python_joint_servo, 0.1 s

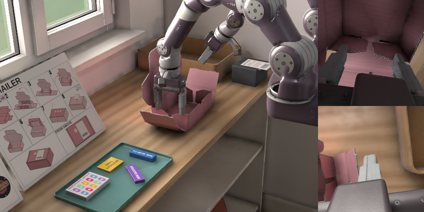R joints 11 20 39 103 -22 -18 12, 506 -251 133, 58 1 -82, 0 -100 -1, 0. L joints -13 38 31 78 0 33 -77, 483 90 80, 0 0 -100, -100 0 0, 79. Torso joints 699. Base. Camera -238 1553 877, 42 -80 -44, -89 -45 -2
right.servo_j([0.196, 0.345, 0.687, 1.801, -0.382, -0.321, 0.207])
right.gripper.move(0.000)
left.servo_j([-0.227, 0.665, 0.537, 1.369, 0.005, 0.572, -1.351])
left.gripper.move(0.079)
torso.move(0.699)
base.move(0.000, 0.000, 0.000)

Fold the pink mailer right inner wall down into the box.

right.servo_j([0.193, 0.349, 0.686, 1.795, -0.379, -0.317, 0.206])
left.servo_j([-0.227, 0.685, 0.545, 1.362, 0.006, 0.557, -1.352])
left.gripper.move(0.080)
torso.move(0.698)
